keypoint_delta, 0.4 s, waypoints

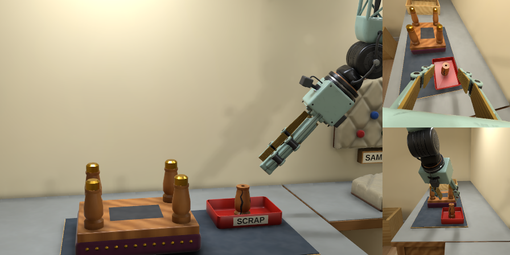R 201 298 1205, -66 75 7, 11 0 99, 80. Base. Camera 1268, 0 18 98, 100 -1 0

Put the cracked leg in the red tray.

R517457499500500498499501498
